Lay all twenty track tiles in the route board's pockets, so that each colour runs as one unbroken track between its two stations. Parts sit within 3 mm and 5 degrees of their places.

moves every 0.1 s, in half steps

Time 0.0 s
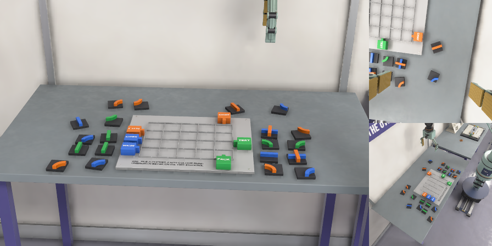C527 R572653724500600500508500600176e614515628

hold
B495500500
B483500500
B469500500
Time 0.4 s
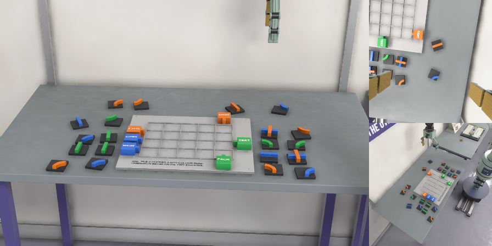C527 R577653724501600500508500600176e617515627

B461499500
B465499500
B479500500
hold
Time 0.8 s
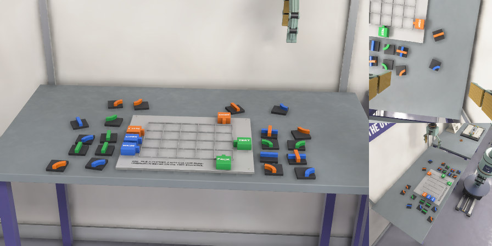C527 R590653723499600500508500600176e631515626

hold
hold
hold
hold
hold
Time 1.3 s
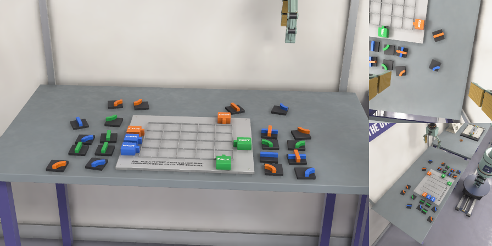C527 R589653723500600500508500600176e631515626

R508532477500510500460
R514566455500520500460
R519584447500524500460
R519584447500524500460
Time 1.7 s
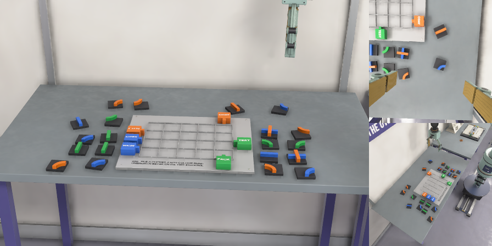C527 R591665716500600500520500598149e631515626

R519584447500522500460
R517584446500522500460
R518584448500522500460
R518584448500522500460
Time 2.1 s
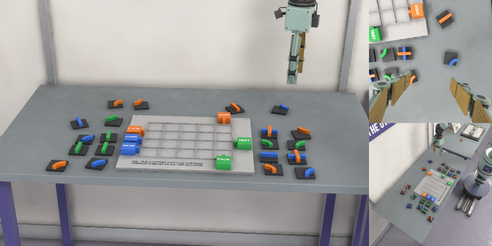C527 R595684704500600500537500593091e629516627

R518584448500524500460
R519584447498524499460
R519584447498522499468
R518584448499522502500
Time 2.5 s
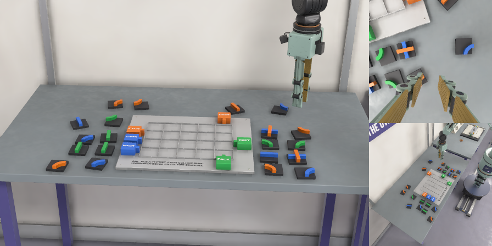C527 R599703693500600500553500585033e626521631

R517572450499522502500
R517560455500518500500
R508532471500510500500
R504510488
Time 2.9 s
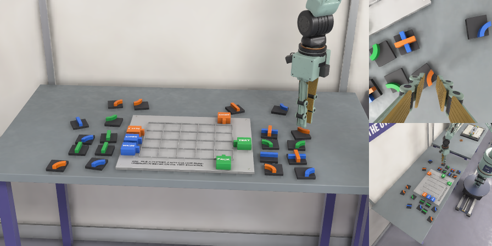C527 R602715684500600501564500577030e624525635

R500500500498500499500
hold
hold
R500522500
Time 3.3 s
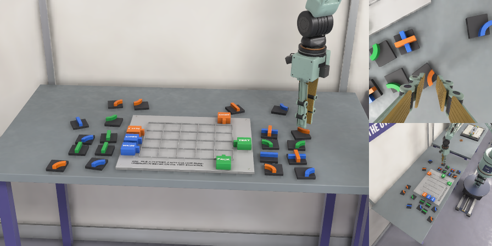C527 R602715683500600500564500577030e624525635

R500540500
R499538502
R500516500
R500504500
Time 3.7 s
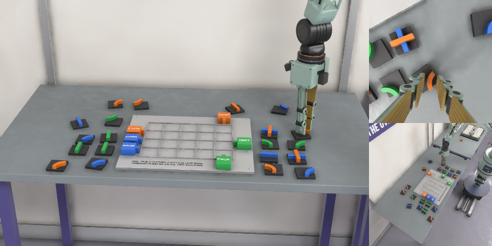C527 R602722684500600500564500577030e622530639

hold
hold
R500500500500500500470
hold
hold
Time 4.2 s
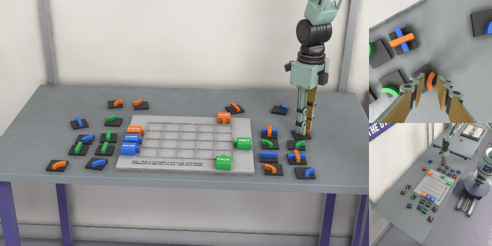C527 R602722684500600500564500577030e622530639

hold
hold
hold
hold
hold
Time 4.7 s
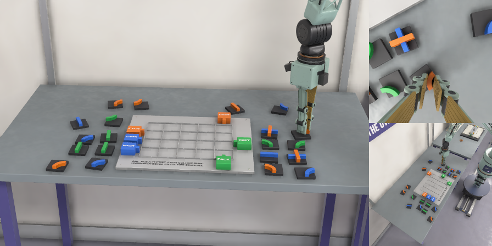C527 R602722684500600500564500577016e622530639

R500464500
R496434500500496500500
R476432494500484500500
R450460497498470499500
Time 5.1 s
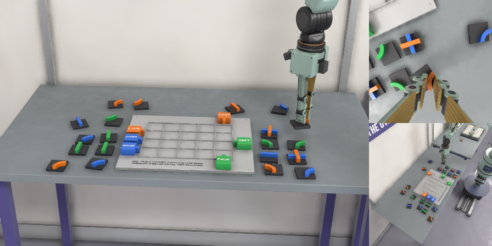C527 R598711683499600501557500582016e624523632

R435482495498464499500
R431494494498462499500
R429502493499462502500
R429502493501462503500
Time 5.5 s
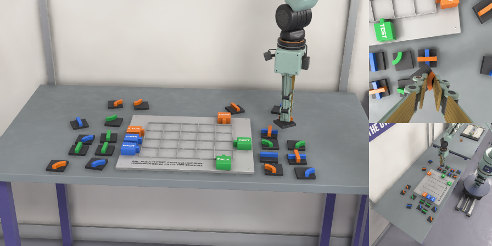C527 R583709682501600500531500595016e615524629

R431500494501464503500
R430500491501464503500
R431500494501462503500
R431500494501462503500
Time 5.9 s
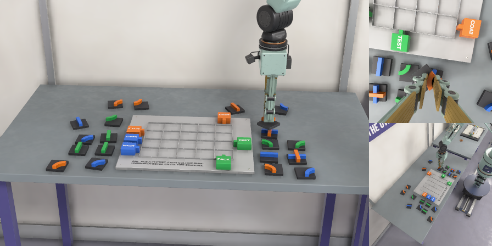C527 R568709681501600500503499600016e606527626

R429500493499464502500
R429500493499464502500
R429500493499462502500
R431500494500462504500
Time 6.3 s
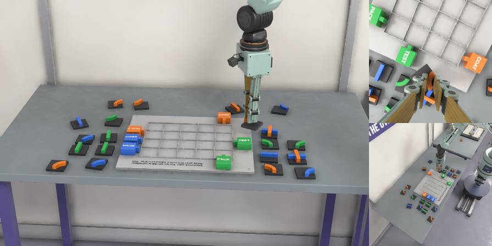C527 R553709679502600500475501597016e597530624

R431500494500464504500
R431500494501464503500
R429500493501462503500
R432502492501464503500
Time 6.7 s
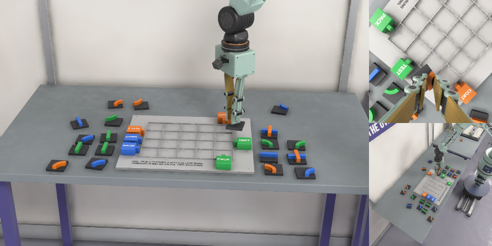C527 R538709678501600500449501586016e589534622

R440508494501466503500
R453516496499472502500
R472512497499484502500
R491504500
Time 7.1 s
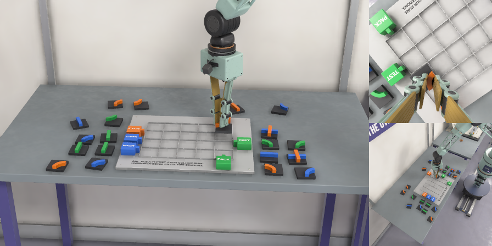C527 R529712677501600500435501576016e583539621

hold
R502500501501500503500
hold
hold
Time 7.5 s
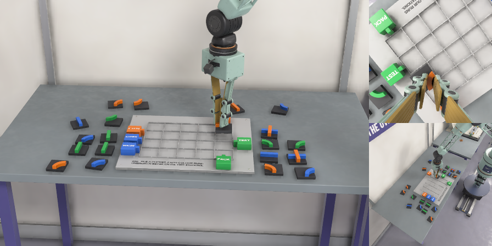C527 R529712677500600500435500576016e584538621

R502520501
R502538501
R501540503
R500524500
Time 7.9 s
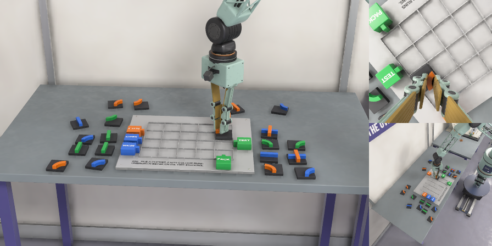C527 R530718677500600500435501576016e582542623

R500512500
R500506500500500500515
R500500500500500500508
R500500500
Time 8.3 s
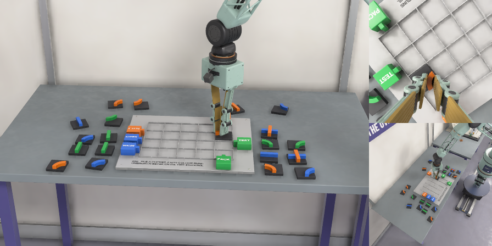C527 R530720677500600500435500576023e581543624

hold
hold
hold
R500474500
R505452496
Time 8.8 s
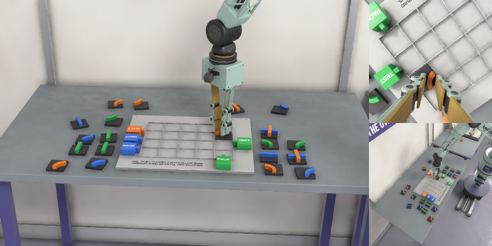C527 R529718677500600500435500576025e582542623

R531458471
R555484445500498500506
R572496431
R576496427498498499500
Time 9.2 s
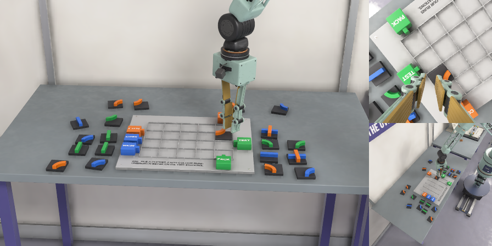C527 R540712667499600501434499575029e588531617

R577500425
R577500425497498496500
R577500425497498496500
R577500425
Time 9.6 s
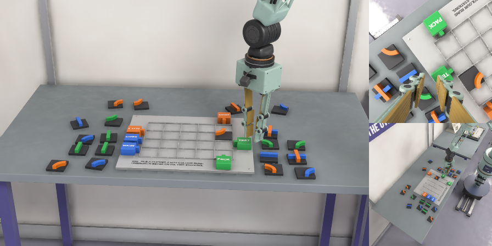C527 R554712653499600502433498574031e594522611

R577500425496498498500
R577500425
R579500426496498495500
R577500425496496495500
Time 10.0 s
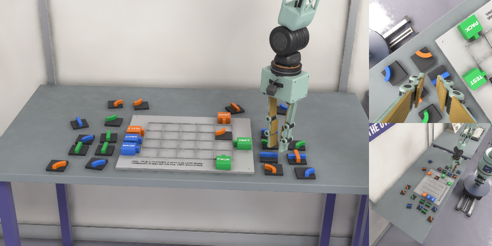C527 R573712635498600501432498574031e600515606

R576500427
R575504429497498496500
R566512437
R554520447
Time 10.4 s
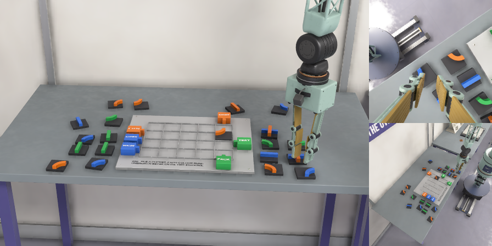C527 R589713619498600502431498572031e603512604

R531518471
hold
hold
hold
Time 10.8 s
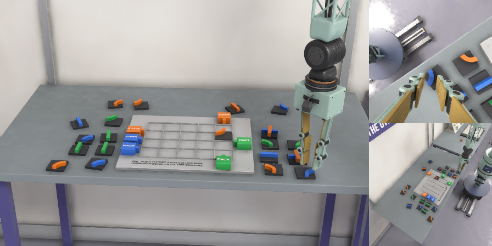C527 R593715615499600501431499572031e602513605

hold
R500500500
R500512500500498500500
R500532500
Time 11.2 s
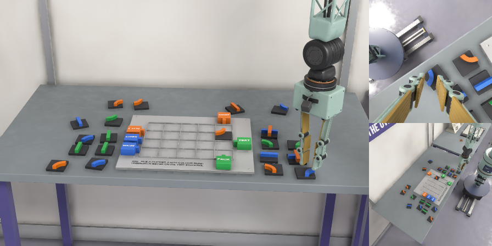C527 R593716616500600500431500572031e602514606

R500540500
R500526500
R500510500
hold
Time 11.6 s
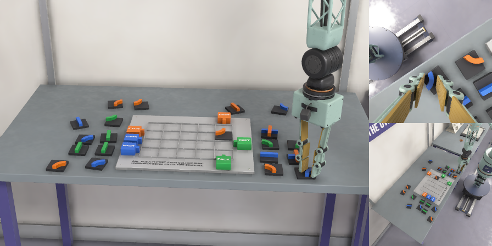C527 R593722616500600500430500572031e598519610

hold
hold
R500500500500500500469
hold
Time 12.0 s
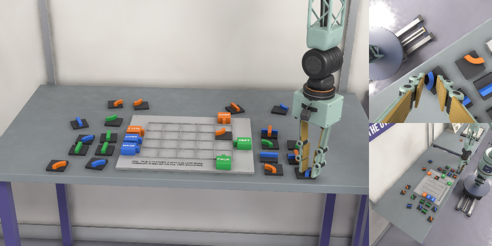C527 R593722616500600500430500572027e598519610

hold
hold
hold
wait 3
R500464500
